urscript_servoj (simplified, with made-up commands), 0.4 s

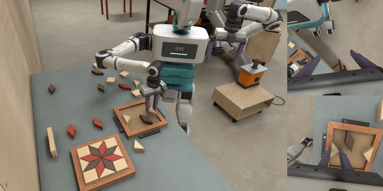R joints 88 36 -82 108 -90 97 40, 425 -134 904, 1 0 -100, 52 -86 1, 35. L joints 157 43 -114 106 -39 102 -122, 316 198 1172, 0 0 -100, 0 100 0, 128. Torso joints 309. Base. Camera 1266 -131 1657, -79 -5 -62, -9 99 4
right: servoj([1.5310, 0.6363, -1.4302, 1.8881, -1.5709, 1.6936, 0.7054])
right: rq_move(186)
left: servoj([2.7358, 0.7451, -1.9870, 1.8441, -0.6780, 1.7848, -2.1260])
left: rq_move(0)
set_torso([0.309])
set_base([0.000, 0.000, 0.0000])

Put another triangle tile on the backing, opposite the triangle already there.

right: servoj([1.5244, 0.6373, -1.4338, 1.8891, -1.5778, 1.6873, 0.6975])
right: rq_move(156)
set_base([0.000, 0.000, -0.0001])
